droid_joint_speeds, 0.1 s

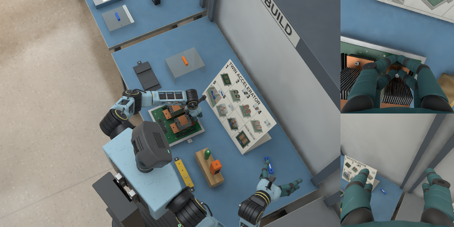R joints 18 47 42 144 -112 99 -86, 415 -352 1465, 92 11 -37, 20 -96 21, 112, tips 19 -66 131, 19 66 131, -19 66 131, -19 -66 131. L joints 36 30 -56 72 -131 71 -58, 505 200 917, 7 -8 -99, 0 -100 8, 0, tips 19 7 131, 19 -8 131, -19 -9 131, -19 9 131. Torso joints 928. Base. Camera -147 -396 2907, 26 32 -91, 77 -64 -1

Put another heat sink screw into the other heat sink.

[0.00, 0.00, 0.00, 0.00, 0.00, 0.00, 0.00, 0.00, 0.000, 0.000, 0.000, 0.000, 0.000, 0.000, 0.000, 0.000, 0.000, 0.000, 0.000, 0.000, 0.00, -0.07, -0.02, -0.15, -0.01, -0.08, -0.05, 1.00, 0.000, 0.000, 0.000, 0.000, 0.000, 0.000, 0.000, 0.000, 0.000, 0.000, 0.000, 0.000, 0.000, 0.000, 0.000, 0.00]
